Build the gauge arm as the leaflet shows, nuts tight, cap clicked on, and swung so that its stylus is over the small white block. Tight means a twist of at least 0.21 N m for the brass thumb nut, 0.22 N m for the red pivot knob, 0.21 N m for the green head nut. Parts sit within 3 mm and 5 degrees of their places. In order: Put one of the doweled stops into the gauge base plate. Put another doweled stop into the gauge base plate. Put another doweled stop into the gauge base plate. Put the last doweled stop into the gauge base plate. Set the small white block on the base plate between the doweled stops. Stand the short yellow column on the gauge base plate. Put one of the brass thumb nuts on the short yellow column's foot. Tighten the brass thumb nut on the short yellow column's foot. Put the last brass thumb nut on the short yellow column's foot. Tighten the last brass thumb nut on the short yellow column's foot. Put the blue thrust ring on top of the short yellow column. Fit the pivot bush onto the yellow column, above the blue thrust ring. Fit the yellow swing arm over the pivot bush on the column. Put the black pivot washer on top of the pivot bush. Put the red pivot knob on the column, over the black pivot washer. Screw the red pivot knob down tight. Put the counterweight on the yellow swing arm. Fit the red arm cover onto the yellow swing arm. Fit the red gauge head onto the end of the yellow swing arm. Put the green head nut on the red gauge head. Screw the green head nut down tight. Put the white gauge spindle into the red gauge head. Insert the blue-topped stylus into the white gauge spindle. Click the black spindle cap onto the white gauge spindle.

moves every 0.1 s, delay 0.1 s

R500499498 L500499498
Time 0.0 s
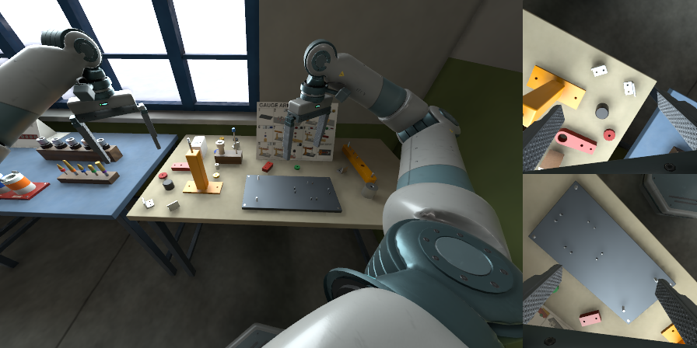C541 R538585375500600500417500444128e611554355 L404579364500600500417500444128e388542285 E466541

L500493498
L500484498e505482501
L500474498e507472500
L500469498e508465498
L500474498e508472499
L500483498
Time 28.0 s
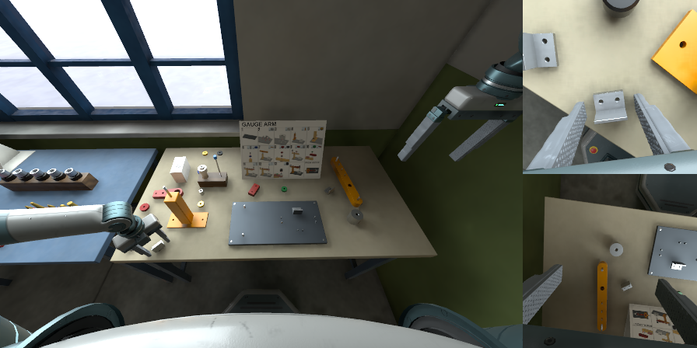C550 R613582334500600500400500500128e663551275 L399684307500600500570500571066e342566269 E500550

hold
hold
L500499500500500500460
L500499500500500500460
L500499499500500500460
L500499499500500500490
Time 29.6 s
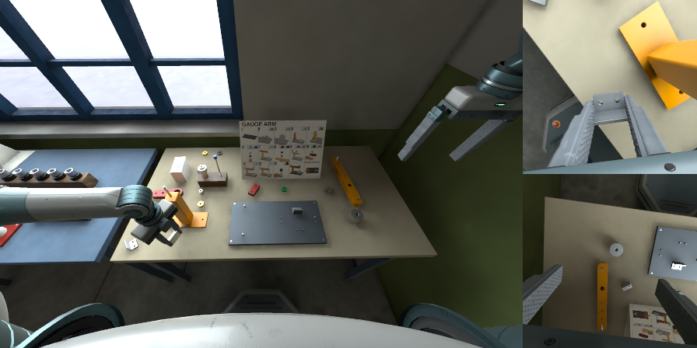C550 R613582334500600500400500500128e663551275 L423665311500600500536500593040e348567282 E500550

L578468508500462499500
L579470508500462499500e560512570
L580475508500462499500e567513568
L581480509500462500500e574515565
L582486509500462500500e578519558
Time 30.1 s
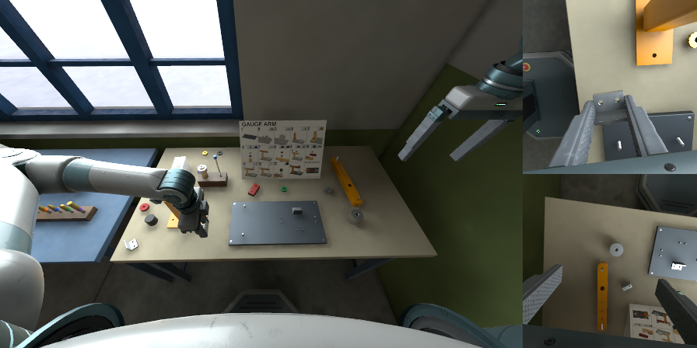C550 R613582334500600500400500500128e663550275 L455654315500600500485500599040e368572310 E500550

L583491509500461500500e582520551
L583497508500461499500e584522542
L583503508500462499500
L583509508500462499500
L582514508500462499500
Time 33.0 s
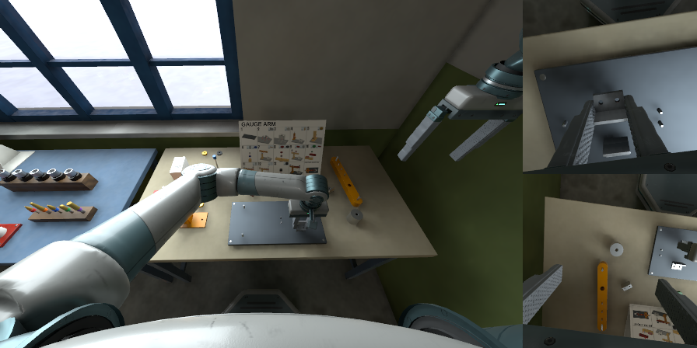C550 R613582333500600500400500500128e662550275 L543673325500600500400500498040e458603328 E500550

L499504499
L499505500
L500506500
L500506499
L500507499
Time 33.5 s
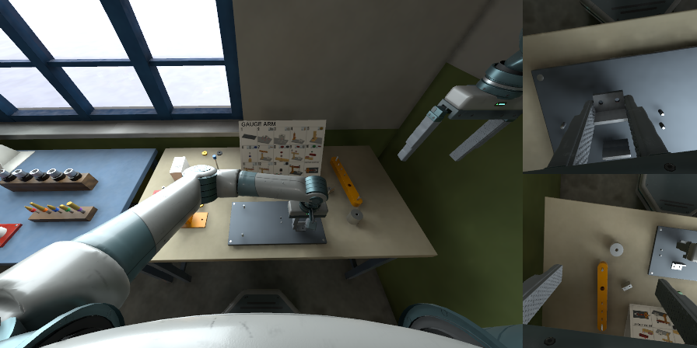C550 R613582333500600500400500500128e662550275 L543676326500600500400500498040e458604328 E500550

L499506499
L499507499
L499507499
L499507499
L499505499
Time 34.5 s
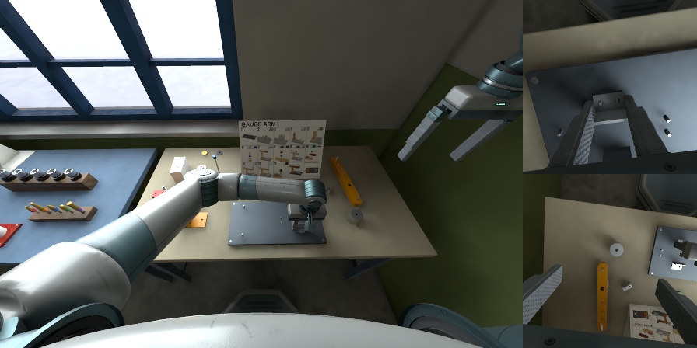C550 R613582333500600500400500500128e662551275 L543680326500600500400500498048e458606326 E500550

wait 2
L499499499
L499494499
L499486499
L496470499e498485509
L491453499e493477514
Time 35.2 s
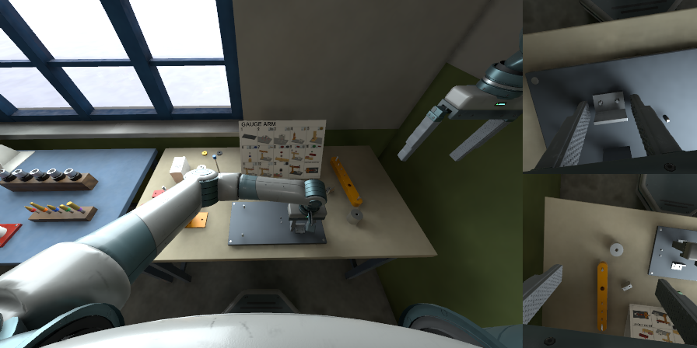C550 R613582333500600500400500500128e662550275 L543679325500600500400500498056e458606326 E500550

L474449497500498500500e476477516
L450458495500495500500e454484513
L428472492499492500500e433493507
L416482492499491500500e421497501
L411486491499490501500e416498495
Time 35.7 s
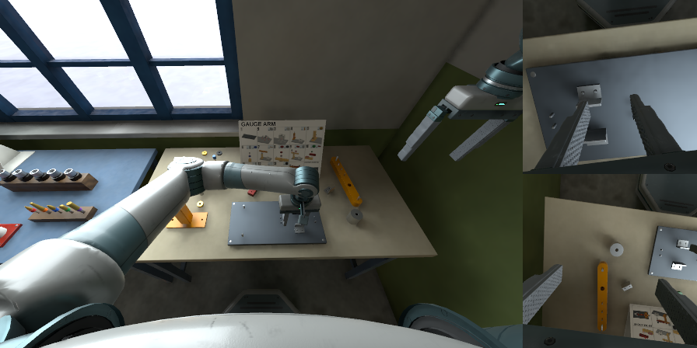C550 R613582333500600500400500500128e662550275 L531663325501600501400501494056e445599331 E500550

L410488490499490501500e415495490
L410488490499490501500e414493484
L410489490499490501500e412490479
L410490490499490501500e411488472
L410492490500489501500e411484466
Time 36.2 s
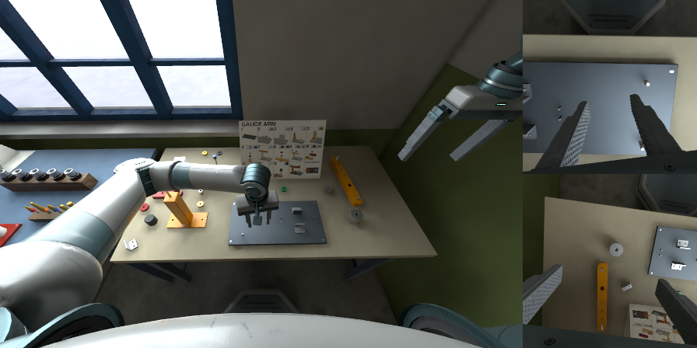C550 R613582333500600500400500500128e662551275 L493657321501600500402501479056e404596325 E500550

L409494490500489501500
L409496490500490501500
L410498490499490501500
L410500491499490501500
L411503491499490500500
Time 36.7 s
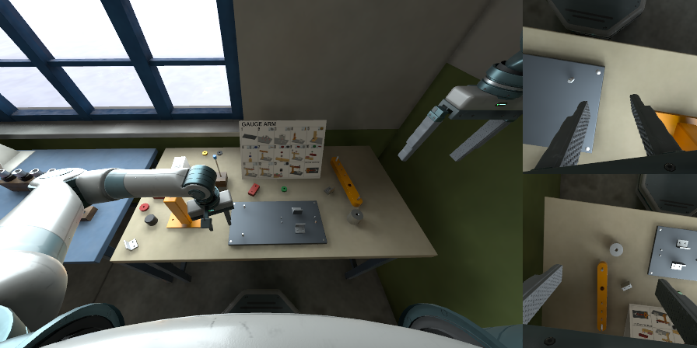C550 R613582333500600500400500500128e663551275 L458656318500600500406501465056e370588305 E500550

L410506490500490500500
L411508491500490500500e440464424
L411510491500490501500e449463425
L411511491500490501500e458462427
L411512491500490501500e466463430
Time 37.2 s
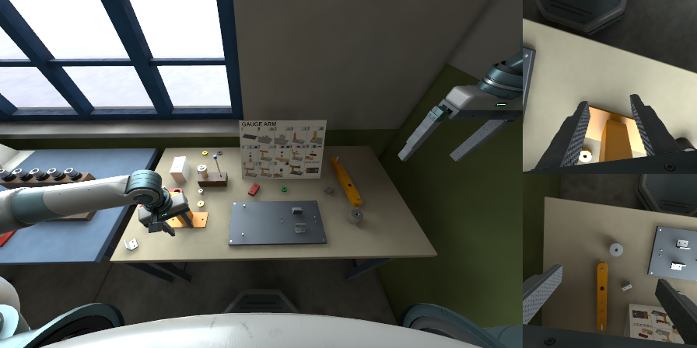C550 R613582334500600500400500500128e663551275 L423659315501600500412500453056e346575275 E500550

L412512491500490501500
L412512491500490500500
L414512491501490500500
L418512491501491500500
L431509493501492501500
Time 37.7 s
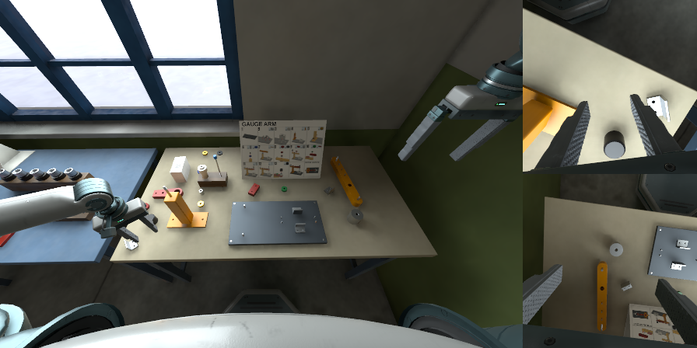C550 R613582334500600500400500500128e663551275 L388664312501600499419500441056e337561250 E500550

L449507494500494501500
L468504497500496501500
hold
L494500499
hold
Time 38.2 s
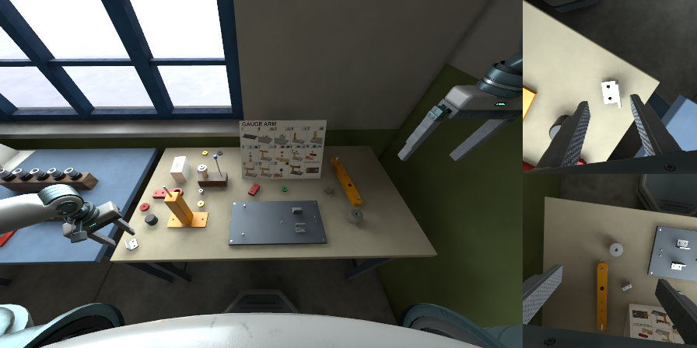C550 R613582334500600500400500500128e663551275 L371667310500600500423500436056e337557245 E500550

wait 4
L501499499
L502499499
hold
hold
hold
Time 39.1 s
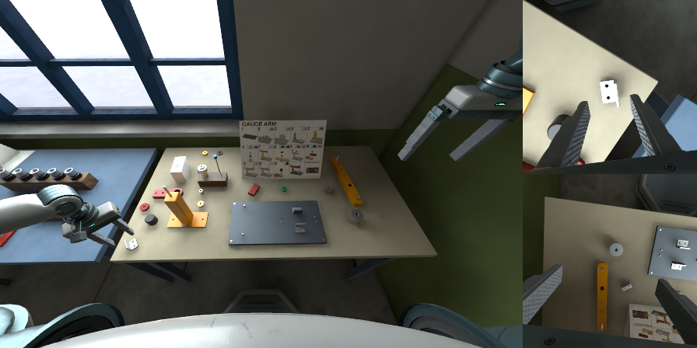C550 R613582334500600500400500500128e663551275 L371667310500600500423500436056e337557245 E500550

L501500499
L500505498
L500512498500501500500
L500522498
L501530499500502500500
L501534499
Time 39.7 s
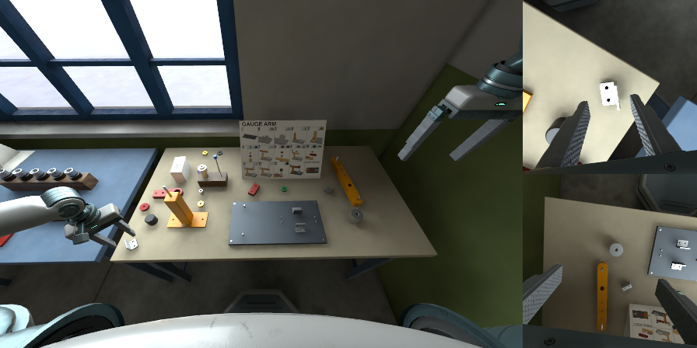C550 R613582334500600500400500500128e663551275 L371670310500600500423500436056e337559246 E500550

L500533499
L500529499
L500522499
L501514499
hold
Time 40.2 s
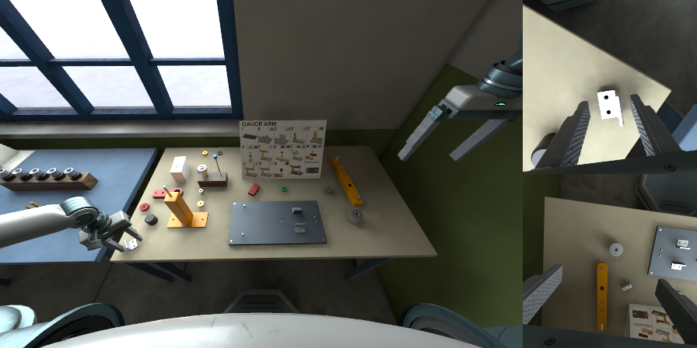C550 R613582334500600500400500500128e663551275 L372682310500600499422500437056e338565250 E500550

L500502499
hold
L500499499
hold
L500499499500500500460
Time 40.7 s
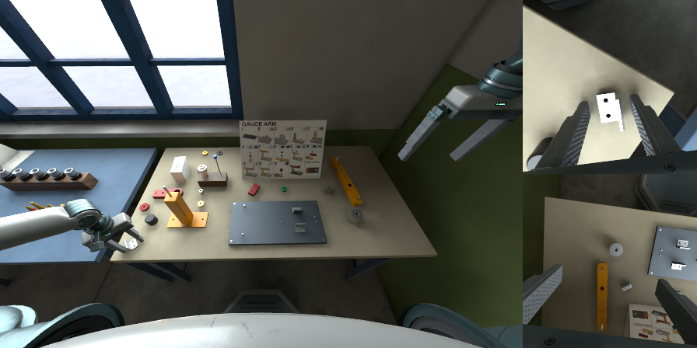C550 R613582334500600500400500500128e663551275 L372684310500600499422500437056e338565251 E500550

L500499499500500500460
L500499499500500500461
hold
L501495499
L501488499
L510480500501505500500
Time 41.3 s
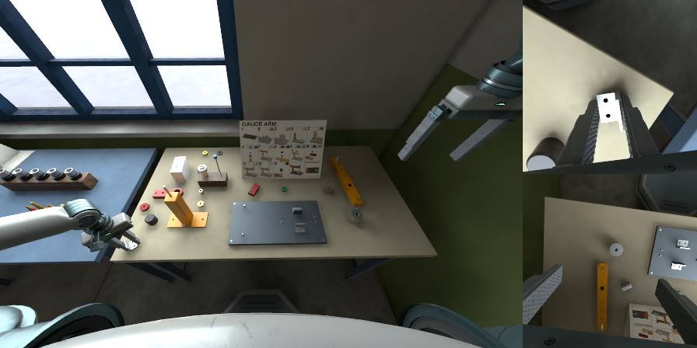C550 R613582334500600500400500500128e663551275 L372683309500600499422500437030e338565250 E500550

L524475500501514500500
L542476499500526500500
L558483498500538500500e505511521
L568489498500546500500e509518532
L573493499500549500500
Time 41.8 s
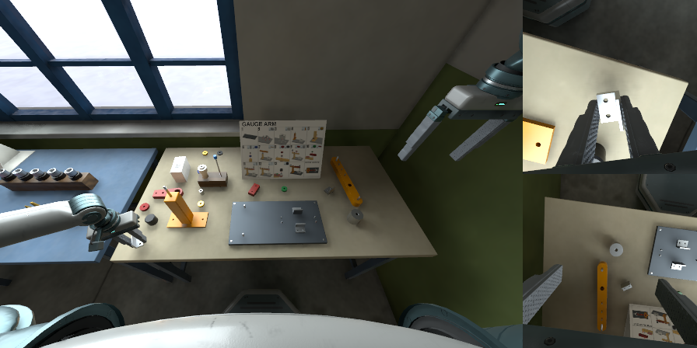C550 R613581334500600500400500500128e663551275 L385676310500600500407500462030e338565252 E500550

L574494499500551500500
L575495498500551500500
L575495498500551500500
L576495498500551500500
L575494499500551500500e535531561
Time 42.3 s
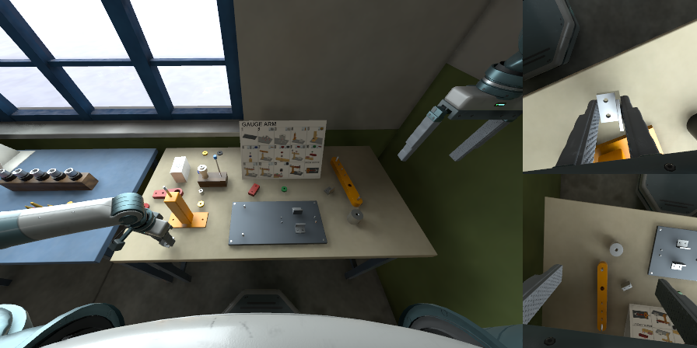C550 R613582334500600500400500500128e663551275 L414675309500600500405500531030e344576268 E500550

L575495498499551500500e541529564
L575495498500551500500e548527566
L575495498500551500500e554525566
L575495499500551499500e560521565
L575495499500551499500e565517563
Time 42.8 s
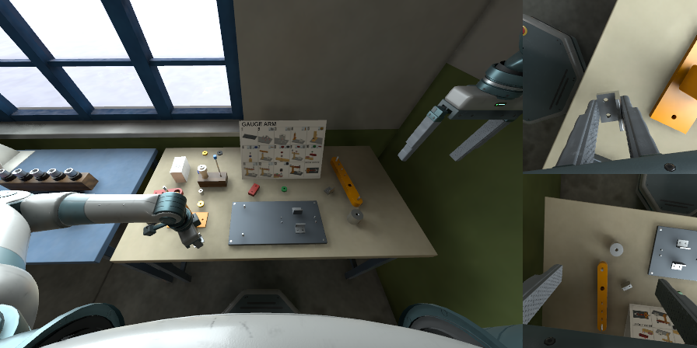C550 R613582334500600500400500500128e663551275 L447673309499600500455500589030e365589298 E500550

L575494500500551500500e570512562
L574494502500551500500e575507559
L574495505500551500500e578500556
L573495508500551499500
L573495512500551499500
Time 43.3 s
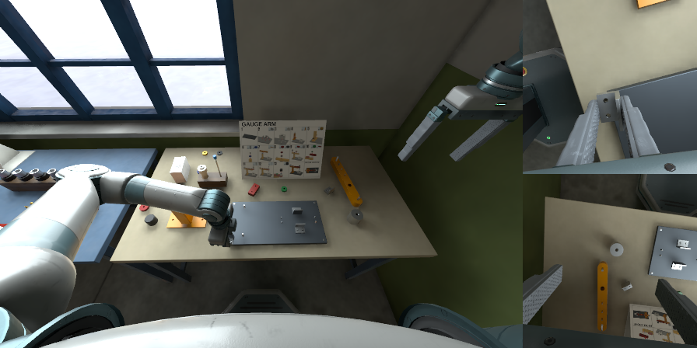C550 R613582333500600500400500500128e663551275 L477671311499600500524500597030e394592322 E500550

L572494516500551499500
L570494522501551499500
L568494528501552499500
L565495533501552499500
L563495538501552499500
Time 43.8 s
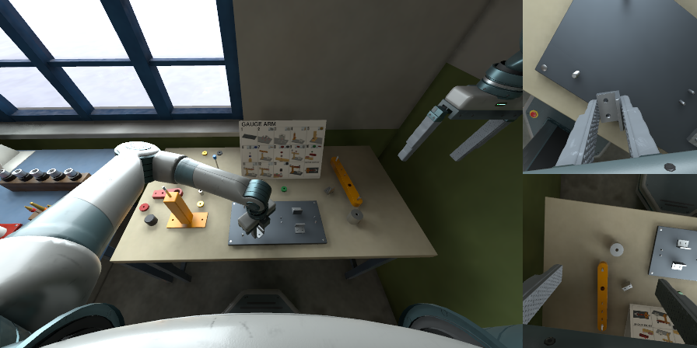C550 R613582333500600500400500500128e662550275 L502670319499600500577501563030e418587333 E500550

L559496539501549499500
L554499538501545499500
L542506530501535499500
L526512519501522499500
L511514509
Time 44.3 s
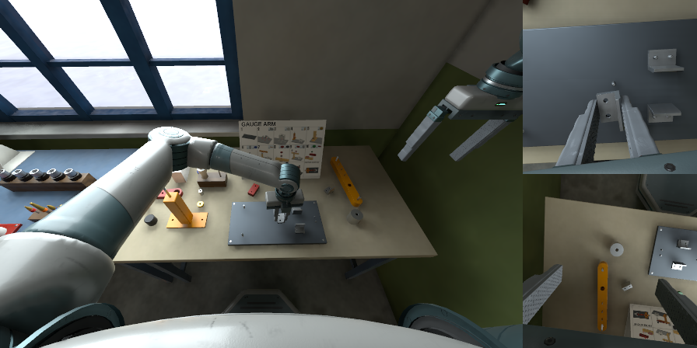C550 R613582333500600500400500500128e662550275 L525671334500600500600500505030e443580339 E500550

L502510502
hold
hold
hold
hold
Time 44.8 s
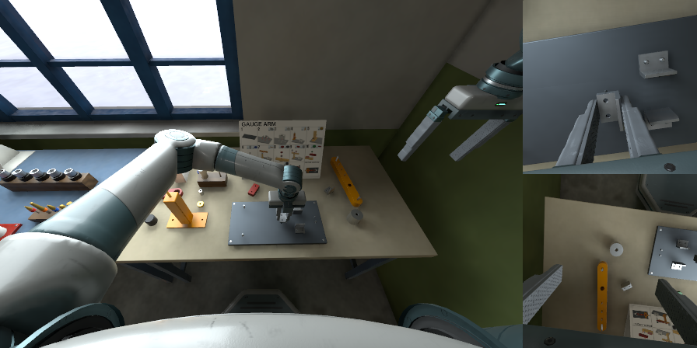C550 R613582333500600500400500500128e662550275 L526674335500600501600500502030e444581338 E500550

hold
hold
L498498499
hold
hold
hold
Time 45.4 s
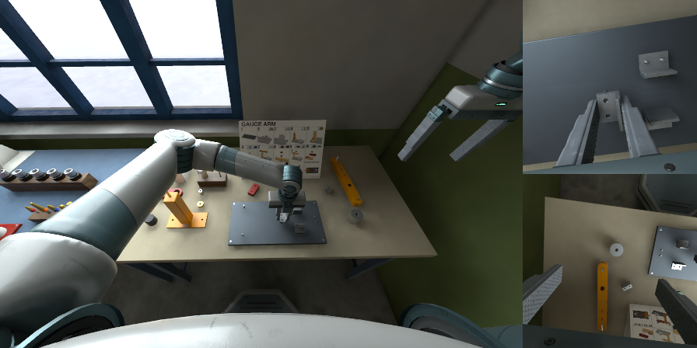C550 R613582333500600500400500500128e662550275 L525674335500600501600500502030e444581338 E500550

L499499499
L499500499
L499502499
L499504500
L499505500
L499506500
L499506499
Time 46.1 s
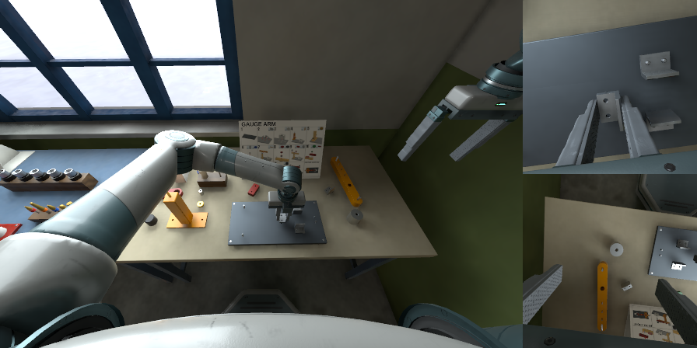C550 R613582333500600500400500500128e662550275 L525675335500600501600500502030e444582338 E500550

L499506499
L499507499
L499507499
L499507499
L499506499
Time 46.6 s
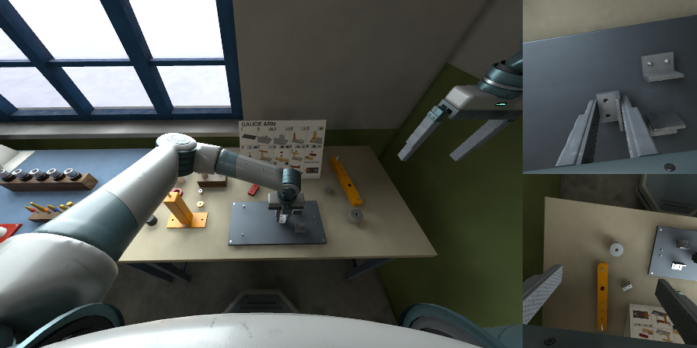C550 R613582333500600500400500500128e662550275 L525678335500600501600500502030e444584337 E500550

L499506499
L499505499
L499504499
hold
hold
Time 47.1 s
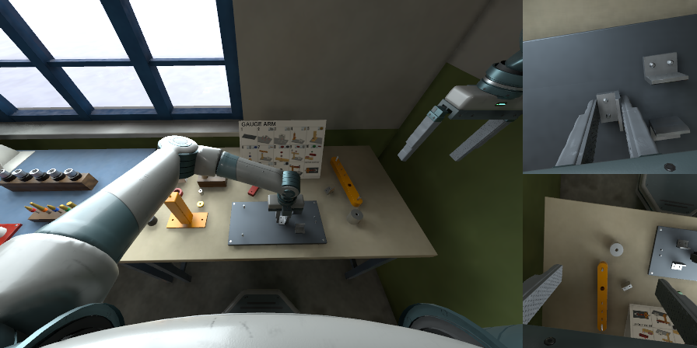C550 R613582333500600500400500500128e662550275 L525680335500600501600500502030e444586337 E500550

L499499499
hold
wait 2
R498499498500500500460 L499499499500500500516
R498499498500500500460
R499499498500500500460
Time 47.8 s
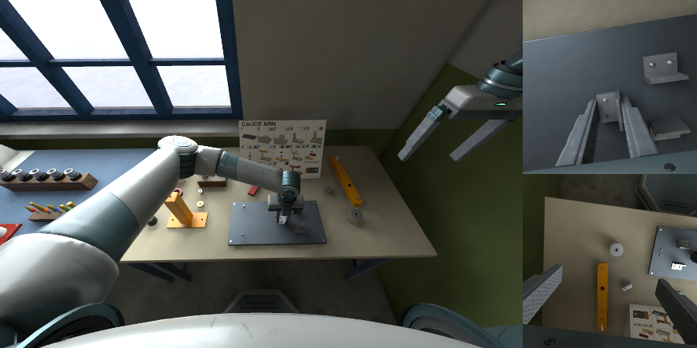C550 R613582333500600500400500500114e662551275 L525680335500600501600500502046e444586337 E500550

R499499499500500500460
R499498499500500500468
hold
hold
R497503501500501500500 L499495499
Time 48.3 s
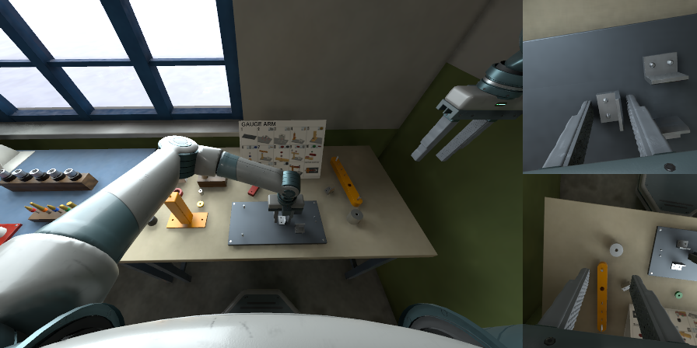C550 R613582333500600500400500500056e662550275 L525680335500600500600500502046e445586337 E500550

R496509504500503500500e499498501 L499490499e501497501
R492523511500508500500e498501505 L498475499e497487504
R487538519501513500500e496506510 L496458500e494474508
R483553526501517500500 L482447502
R480563532501521499500 L462448505
